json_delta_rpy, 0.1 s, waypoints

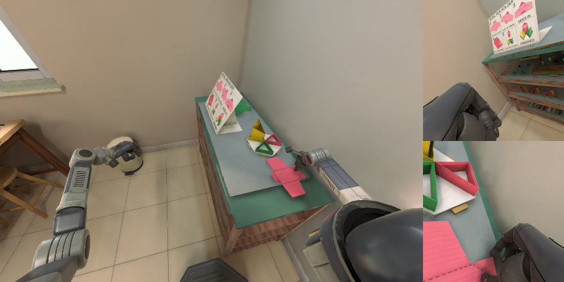R 460 -578 28, 0 0 -100, 73 -69 0, 16, tips 15 25 125, 15 70 126, 6 43 74, -10 40 66, -21 39 60. L 680 241 91, 21 -27 -94, -77 54 -33, 0, tips 21 -44 80, 17 -48 124, 6 -43 75, -10 -40 66, -22 -39 59. Base. Camera 112 -19 675, 70 -17 -70, -23 -97 0

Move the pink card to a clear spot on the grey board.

{"right": {"position": {"x": -3.9, "y": 2.9, "z": -3.7}, "rotation": {"roll": -0.2, "pitch": -0.1, "yaw": -0.2}, "grip": 0.09, "thumb": {"thumb_x": 0.0, "thumb_y": 5.9, "thumb_z": 0.0}, "index": {"index_x": 0.0, "index_y": -4.0, "index_z": -0.4}, "middle": {"middle_x": 0.1, "middle_y": 0.1, "middle_z": 0.4}, "ring": {"ring_x": -0.2, "ring_y": -0.3, "ring_z": 0.2}, "little": {"little_x": 0.3, "little_y": 0.0, "little_z": 0.2}}, "left": {"position": {"x": 0.7, "y": -1.0, "z": 0.2}, "rotation": {"roll": -0.3, "pitch": -0.4, "yaw": 0.2}, "thumb": {"thumb_x": 0.0, "thumb_y": -0.1, "thumb_z": 0.0}, "index": {"index_x": -0.2, "index_y": -0.4, "index_z": 0.4}, "middle": {"middle_x": -0.2, "middle_y": -0.4, "middle_z": -0.1}, "ring": {"ring_x": 0.0, "ring_y": 0.0, "ring_z": -0.1}, "little": {"little_x": 0.0, "little_y": 0.0, "little_z": -0.1}}, "base": {"forward": -0.4, "left": -0.3, "turn_left": 0.0}}
